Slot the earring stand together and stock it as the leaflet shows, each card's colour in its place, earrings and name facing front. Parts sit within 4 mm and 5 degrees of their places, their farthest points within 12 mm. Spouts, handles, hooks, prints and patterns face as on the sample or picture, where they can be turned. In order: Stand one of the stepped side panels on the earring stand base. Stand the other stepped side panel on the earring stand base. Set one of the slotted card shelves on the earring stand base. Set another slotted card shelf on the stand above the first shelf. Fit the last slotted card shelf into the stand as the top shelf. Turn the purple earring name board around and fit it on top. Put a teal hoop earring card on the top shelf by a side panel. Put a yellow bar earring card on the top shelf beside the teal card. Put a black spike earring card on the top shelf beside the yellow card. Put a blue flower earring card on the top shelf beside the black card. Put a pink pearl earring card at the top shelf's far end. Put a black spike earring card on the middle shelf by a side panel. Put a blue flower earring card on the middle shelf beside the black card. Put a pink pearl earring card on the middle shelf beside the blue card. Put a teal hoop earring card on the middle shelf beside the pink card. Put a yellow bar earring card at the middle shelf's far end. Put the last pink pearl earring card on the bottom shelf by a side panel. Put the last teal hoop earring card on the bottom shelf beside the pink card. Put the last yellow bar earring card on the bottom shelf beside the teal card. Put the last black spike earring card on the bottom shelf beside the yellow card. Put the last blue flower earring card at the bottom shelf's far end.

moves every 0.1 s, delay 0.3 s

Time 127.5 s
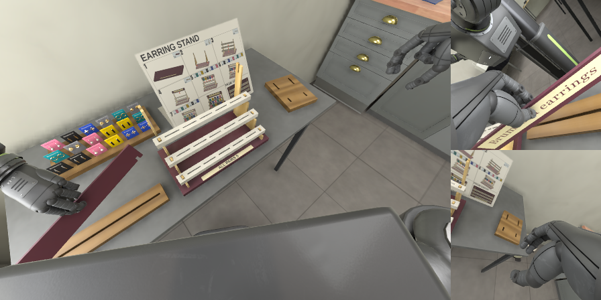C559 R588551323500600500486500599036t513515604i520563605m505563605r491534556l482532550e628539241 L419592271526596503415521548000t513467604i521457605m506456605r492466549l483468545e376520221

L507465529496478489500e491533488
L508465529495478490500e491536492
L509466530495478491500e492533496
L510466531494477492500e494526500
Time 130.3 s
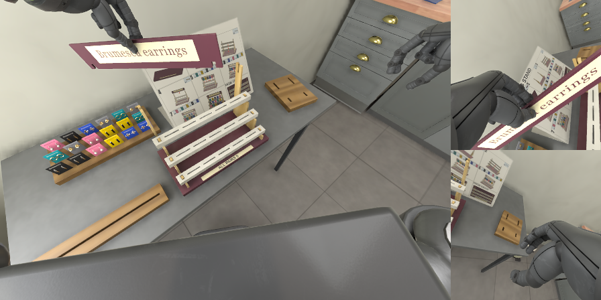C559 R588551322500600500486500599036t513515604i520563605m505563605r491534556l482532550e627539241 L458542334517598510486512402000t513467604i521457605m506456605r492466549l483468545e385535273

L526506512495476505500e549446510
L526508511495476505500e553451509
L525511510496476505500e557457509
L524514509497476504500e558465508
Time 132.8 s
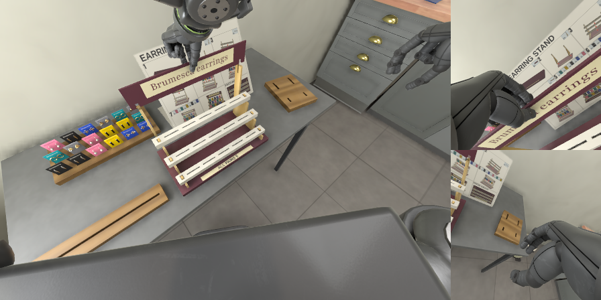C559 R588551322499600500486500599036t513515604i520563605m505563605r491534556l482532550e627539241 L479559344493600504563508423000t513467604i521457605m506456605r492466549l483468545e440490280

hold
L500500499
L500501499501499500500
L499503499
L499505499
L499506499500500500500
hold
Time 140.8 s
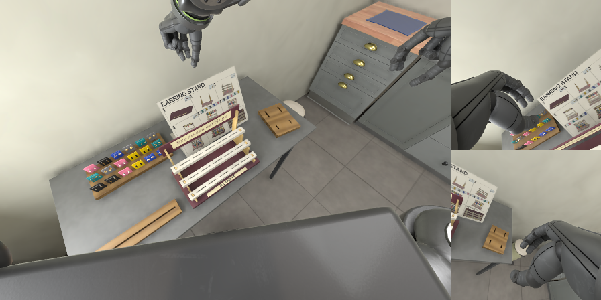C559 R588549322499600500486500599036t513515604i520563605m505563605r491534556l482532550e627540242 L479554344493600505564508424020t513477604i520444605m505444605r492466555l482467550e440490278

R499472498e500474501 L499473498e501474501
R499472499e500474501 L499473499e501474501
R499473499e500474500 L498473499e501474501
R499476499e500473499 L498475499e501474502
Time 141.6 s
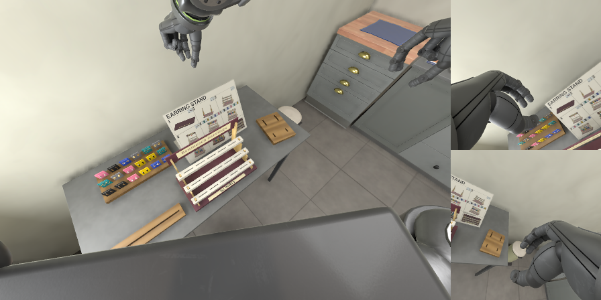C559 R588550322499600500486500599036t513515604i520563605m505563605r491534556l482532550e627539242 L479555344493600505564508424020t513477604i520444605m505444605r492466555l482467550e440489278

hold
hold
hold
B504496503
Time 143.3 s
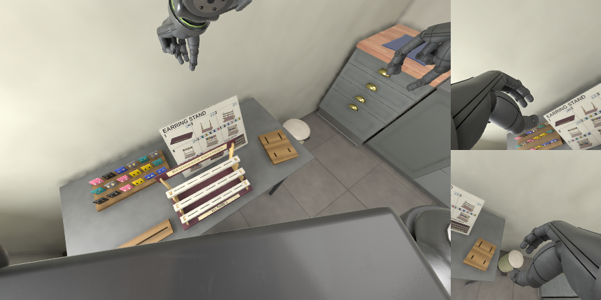C559 R587551321500600500486500599036t513515604i520563605m505563605r491534556l482532550e626539239 L478556342493600505564508424020t513477604i520444605m505444605r492466555l482467550e438489276

hold
hold
hold
hold
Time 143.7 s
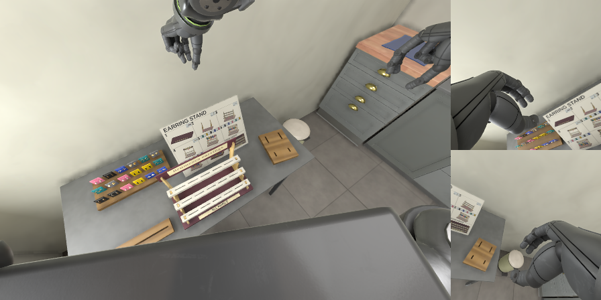C559 R588551322499600500486500599036t513515604i520563605m505563605r491534556l482532550e627539241 L479556344493600505564508424020t513477604i520444605m505444605r492466555l482467550e440490279

hold
hold
L493506498t500499500i499501500
L484513493500501499500t500494499i499503499m500503499r500500499l500500499
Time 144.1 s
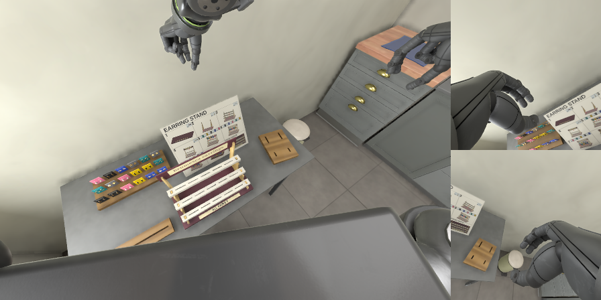C559 R588551322500600501486499599036t513515604i520563605m505563605r491534556l482532550e628539242 L479556344493600505564508424020t513477604i520444605m505444605r492466555l482467550e441489279

L471523489500502499500t500498500i500501500m500501500r500499500l501500500
L461532487t500501500i500499500r500500501
L454540486499502499500t500503501m500499501r500500501e469506499
L451545485
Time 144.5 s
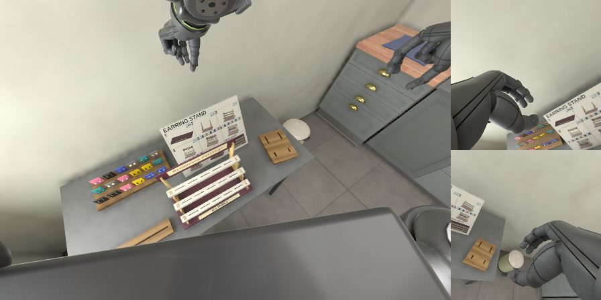C559 R588551322499600500486500599036t513515604i520563605m505563605r491534556l482532550e627539240 L477558343493600505564508423018t513476604i520445605m505445605r492466555l482467550e438490278

L450547484499502499500
L449547483e459519501
L448546483499502499500e452528502
L448547483e445538502
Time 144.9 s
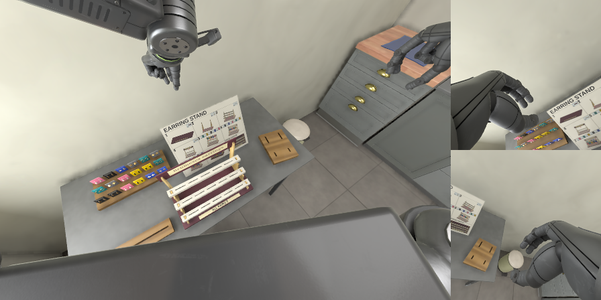C559 R588551322499600500486500599036t513515604i520563605m505563605r491534556l482532550e627539241 L464570340494600504562507422019t513477604i520445605m505445605r492466556l483467550e429492278

L448547483e445541499
L448548483499502500500e444546495
L449548483e444550489
L449548483499502500500e442557481
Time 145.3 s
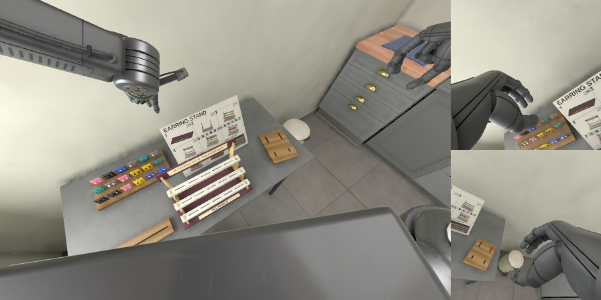C559 R588551322499600500486500599036t513515604i520563605m505563605r491534556l482532550e627539241 L448585335495600504560506421020t513477605i520445605m505445606r492466556l483467550e413499278

L449547483e442564472
L448547483500501499500e448565464
L447548483500501499500e454564457
L448548484e463560455
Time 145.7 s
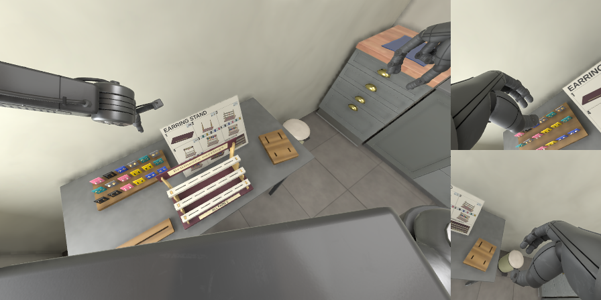C559 R588551322499600500486500599036t513515604i520563605m505563605r491534556l482532550e627539241 L431601330496600503559505419020t513477605i520445605m505445606r492466556l483467550e395515275

L448547484500501500500e471553454
L448547484500502500500e478547454
Re500501502 L448547483e485540455
L448547483500502500500e489533460
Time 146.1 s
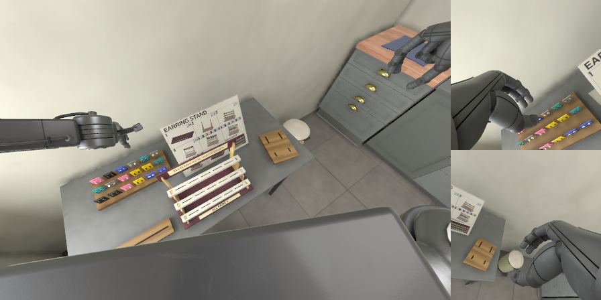C559 R588551322499600500486500599036t513515604i520563605m505563605r491534556l482532550e628539241 L417615326497600502558503418020t513477605i520445605m505445606r492466556l483467550e379536263

L448547483e494527469
L448548484500501500500e497523477
L449548484500502499500e499517486
L449548485
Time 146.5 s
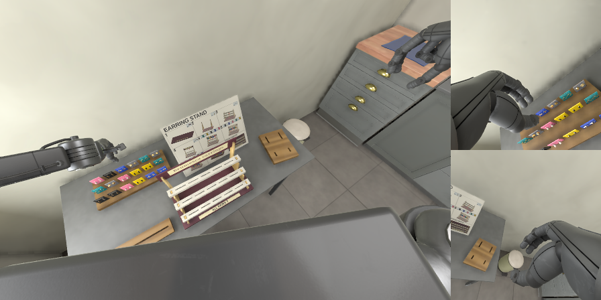C559 R588551322499600500486500599036t513515604i520563605m505563605r491534556l482532550e628539241 L400631322498600501556502417020t513477605i520445605m505445606r492466556l483467550e372550249

L450548485500502499500
L451548485
L453547485500502500500
L455546486
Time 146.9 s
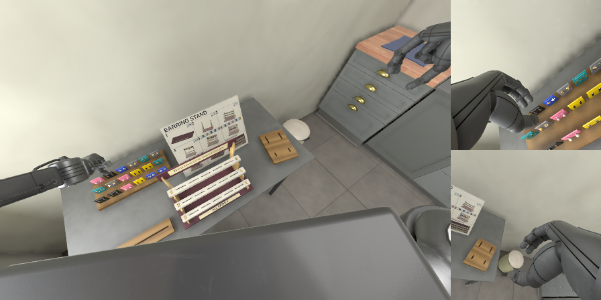C559 R588551322499600500486500599036t513515604i520563605m505563605r491534556l482532550e628539241 L381649316498600501554502416020t513477605i520445605m505445606r492466556l483467550e372557243

L461542488499502499500
L467536489
L476528492
L484521494
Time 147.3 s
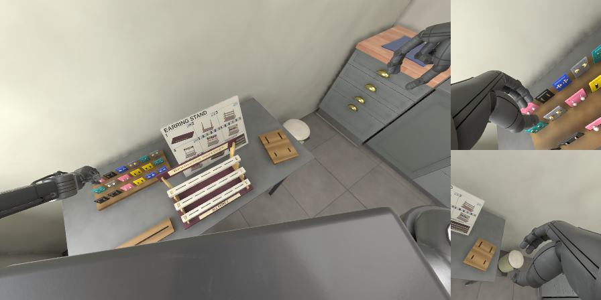C559 R588551322500600500486500599036t513515604i520563605m505563605r491534556l482532550e628539241 L365665312499600501553501415020t513477605i520445605m505445606r492466556l483467550e373563245

L492513496
hold
hold
hold
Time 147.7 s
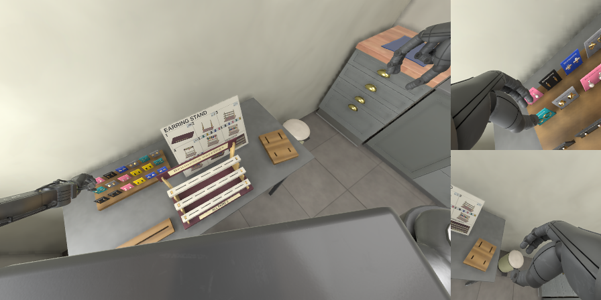C559 R588551322500600500486500599036t513515604i520563605m505563605r491534556l482532550e628539241 L356675309500600499551499414020t513477605i520445605m505445606r492466556l483467550e376571247

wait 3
L500499501
hold
L501499500500501500500
hold
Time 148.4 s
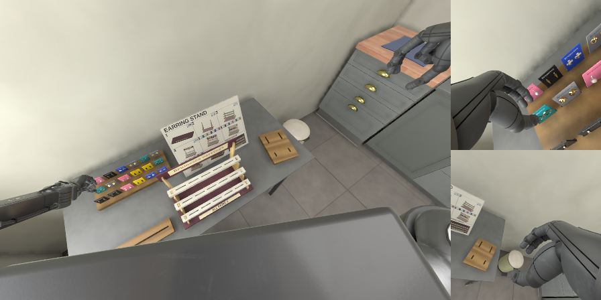C559 R588551322500600500486500599036t513515604i520563605m505563605r491534556l482532550e628539241 L355678308500600500552500414020t513477605i520445605m505445606r492466556l483467550e376572247

hold
hold
L500505498t500496500i500502500m500503500
L499510497t500494500i500504500m500506500
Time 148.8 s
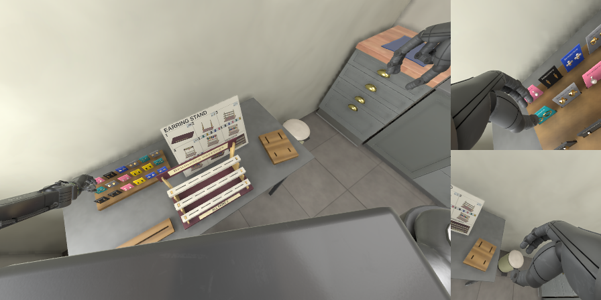C559 R588551322500600500486500599036t513515604i520563605m505563605r491534556l482532550e628539241 L355678309500600499551500414020t513477605i520445605m505445606r492466556l483467550e376572248

L500514497501500500500t500494500i500504500
L500514498t500495500i500504500m500506500
L500510498t500495500i500504500m500506500
Lt500495500i500504500m500506500
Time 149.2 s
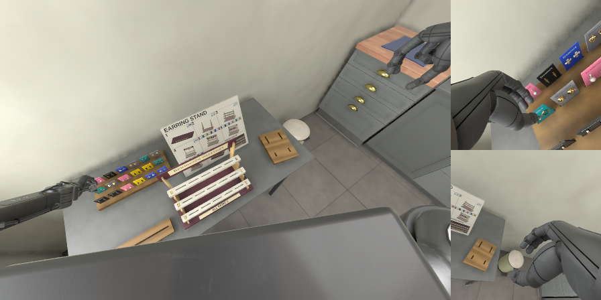C559 R588551322500600500486500599036t513515604i520563605m505563605r491534556l482532550e628539241 L355680308500600499551500414012t513473605i520447605m505449606r492466556l483467550e377574248

Lt500495500i500505500m500505499
Lt500498500i500505500m500501499
Lt500500499i500505500
Lt500495499i500501500m500503499
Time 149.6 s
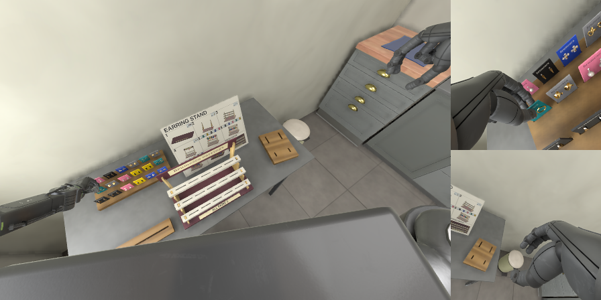C559 R588551322500600500486500599036t513515604i520563605m505563605r491534556l482532550e628539241 L355683308500600500551500414002t513468605i520451605m505455606r492466556l483467550e378577248

Lt501490497i499501499m499506498r500500498l500500499
L500499499t501489497l500500498
L500493499i499503499r500500497
L501485499t500491497i500504498l501500498
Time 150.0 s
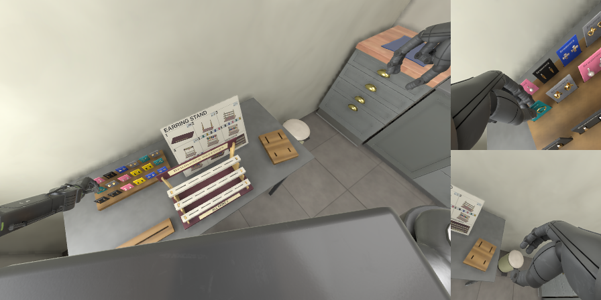C559 R588551322500600500486500599036t513515604i520563605m505563605r491534556l482532550e628539241 L354683308500600500551500414000t513467605i520455606m506456606r492466556l483467550e378578248

L502476498501499500500m500506497r500500498l501500498e490477496
L506468496502499500500r500500498
L516461490505499501500i499503499r500500498l500500498
L528457484508499502500
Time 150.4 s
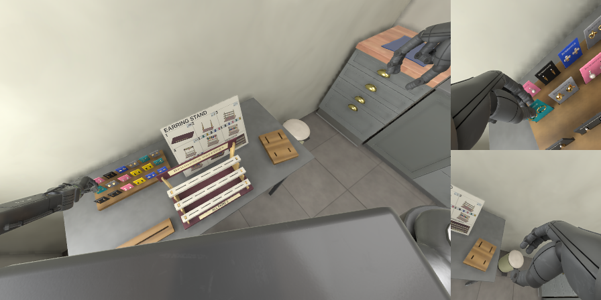C559 R588551322500600500486500599036t513515604i520563605m505563605r491534556l482532550e628539241 L354681308500600500551500414000t513466605i520455605m505456606r492466553l483467548e377576247

L542459479510500502500r500500498
L551464475512500502500
L558470473513501502500
L562476472514502501500r500499499l500499499
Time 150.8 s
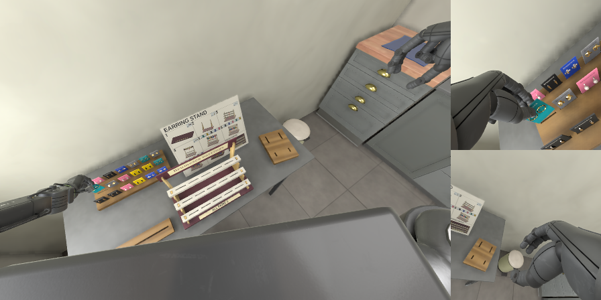C559 R588551322500600500486500599036t513515604i520563605m505563605r491534556l482532550e628539241 L359669306498600505552505415000t513466605i520454605m506456606r492466551l483467546e373566240

L564481472513502501500
L565486472512503500500
L566489473511503500500
L566491473510504499500r499499499l500499499e503515508
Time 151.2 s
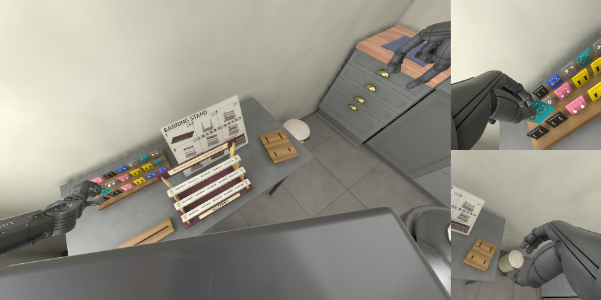C559 R588551323500600500486500599036t513515604i520563605m505563605r491534556l482532550e628540242 L376659298495598518551518416000t513466605i520454605m506456606r492466549l482467545e371560230

L567492475508505499500e504520513
L567493476507505498500e507527514
L568494479506505498500e509534512
L569494482504505498500e513541505
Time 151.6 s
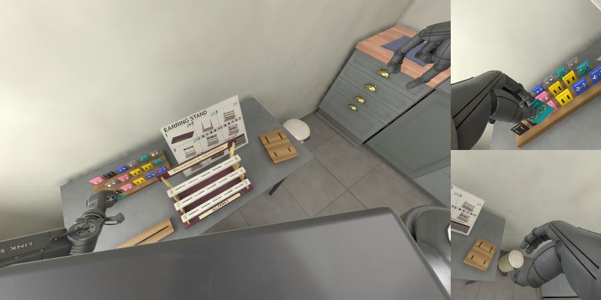C559 R588551323500600500486500599036t513515604i520563605m505563605r491534556l482532550e628539242 L397655290495595530548529417000t513466605i520454605m506456606r492465549l482466544e371562229

L570494487502505497500e517547490
L569493492500505497500e523552475
L567490501498504497500e529556468
L563488511495502497500e538559467
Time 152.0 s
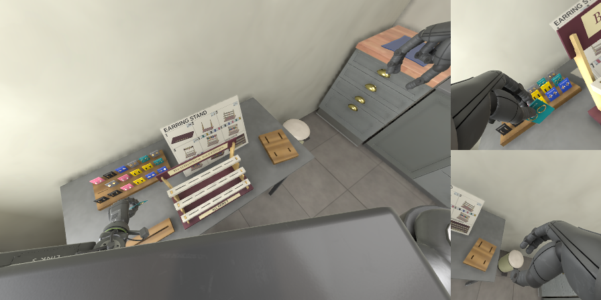C559 R588551323500600500486500599036t513515604i520563605m505563605r491534556l482532550e628539242 L422652282499593537543534416000t513466605i520454605m506456606r491465548l482465543e374572233

L555485526492498497500e551564467
L545484538490495497500e568568465
L529487544490493497500e580565467
L515491542491492498500e584556474
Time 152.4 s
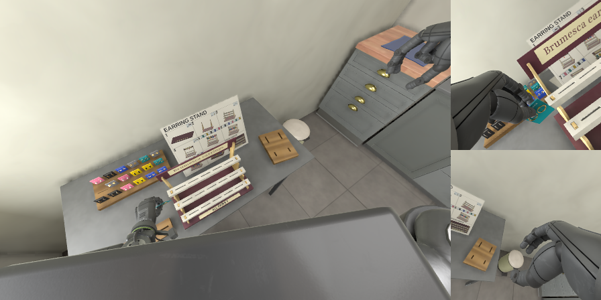C559 R588551323500600500486500599036t513515604i520563605m505563605r491534556l482532550e628540242 L445649284503594534541530414000t513466605i520454605m506456606r491465548l482465543e383591225

L505498533493493499500e568539485
L500504523496495500500e547524495
L499505513498497500500e525512499
hold
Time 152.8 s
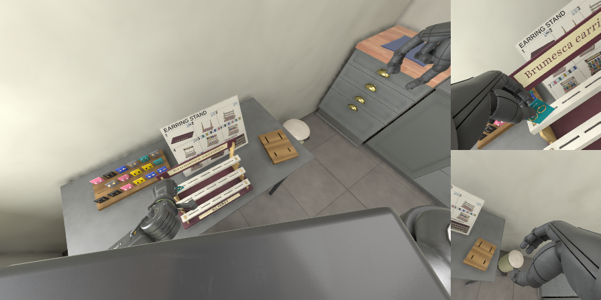C559 R588551323500600500486500599036t513515604i520563605m505563605r491534556l482532550e627539242 L454646295504597524547520414000t513466605i520454605m506456606r491465548l482465543e406612215

hold
hold
L500500500501500500500
hold
